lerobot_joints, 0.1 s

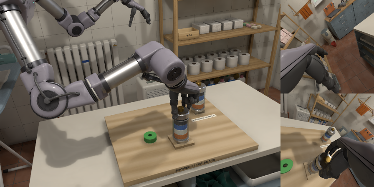R joints 9 27 101 47 -77 -32, 504 -353 155, 0 -2 -100, 79 62 -1, 59, tips 15 10 124, 24 84 126, 5 84 126, -11 40 65, -27 38 59. L joints 29 27 96 26 -87 3, 592 424 295, 0 0 -100, -100 0 0, 96, tips 15 12 123, 26 -105 124, 5 -106 125, -16 -106 122, -40 -102 103. Torso joints 793. Base. Camera 212 -986 593, 21 86 -47, 96 -28 -8
{"right_j1.pos": 9.2, "right_j2.pos": 27.0, "right_j3.pos": 100.6, "right_j4.pos": 46.9, "right_j5.pos": -77.4, "right_j6.pos": -32.4, "right_grip.pos": 61, "right_thumb_x.pos": 15.0, "right_thumb_y.pos": 9.7, "right_thumb_z.pos": 124.5, "right_index_x.pos": 23.8, "right_index_y.pos": 83.5, "right_index_z.pos": 125.6, "right_middle_x.pos": 5.0, "right_middle_y.pos": 83.8, "right_middle_z.pos": 125.7, "right_ring_x.pos": -11.3, "right_ring_y.pos": 40.0, "right_ring_z.pos": 65.3, "right_little_x.pos": -27.1, "right_little_y.pos": 37.8, "right_little_z.pos": 59.3, "left_j1.pos": 28.6, "left_j2.pos": 26.7, "left_j3.pos": 95.7, "left_j4.pos": 26.4, "left_j5.pos": -86.7, "left_j6.pos": 2.6, "left_grip.pos": 100, "left_thumb_x.pos": 15.0, "left_thumb_y.pos": 12.0, "left_thumb_z.pos": 123.1, "left_index_x.pos": 25.9, "left_index_y.pos": -105.4, "left_index_z.pos": 124.4, "left_middle_x.pos": 5.0, "left_middle_y.pos": -106.2, "left_middle_z.pos": 125.3, "left_ring_x.pos": -16.1, "left_ring_y.pos": -106.3, "left_ring_z.pos": 121.7, "left_little_x.pos": -39.7, "left_little_y.pos": -102.0, "left_little_z.pos": 103.2, "t1.pos": 792.8, "forward.pos": 0.0, "left.pos": 0.0, "turn_left.pos": 0.0}

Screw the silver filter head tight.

{"right_j1.pos": 18.7, "right_j2.pos": 28.1, "right_j3.pos": 88.6, "right_j4.pos": 61.4, "right_j5.pos": -91.3, "right_j6.pos": -61.7, "right_grip.pos": 62, "right_thumb_x.pos": 14.9, "right_thumb_y.pos": 9.7, "right_thumb_z.pos": 124.4, "right_index_x.pos": 23.6, "right_index_y.pos": 83.7, "right_index_z.pos": 125.6, "right_middle_x.pos": 5.0, "right_middle_y.pos": 84.0, "right_middle_z.pos": 125.7, "right_ring_x.pos": -11.3, "right_ring_y.pos": 40.1, "right_ring_z.pos": 66.3, "right_little_x.pos": -27.1, "right_little_y.pos": 37.7, "right_little_z.pos": 59.5, "left_j1.pos": 28.6, "left_j2.pos": 26.7, "left_j3.pos": 95.7, "left_j4.pos": 26.4, "left_j5.pos": -86.7, "left_j6.pos": 2.6, "left_grip.pos": 100, "left_thumb_x.pos": 15.0, "left_thumb_y.pos": 11.9, "left_thumb_z.pos": 123.1, "left_index_x.pos": 25.9, "left_index_y.pos": -105.4, "left_index_z.pos": 124.4, "left_middle_x.pos": 5.0, "left_middle_y.pos": -106.2, "left_middle_z.pos": 125.3, "left_ring_x.pos": -16.1, "left_ring_y.pos": -106.3, "left_ring_z.pos": 121.7, "left_little_x.pos": -39.7, "left_little_y.pos": -102.0, "left_little_z.pos": 103.2, "t1.pos": 792.8, "forward.pos": -0.2, "left.pos": 0.0, "turn_left.pos": 0.0}
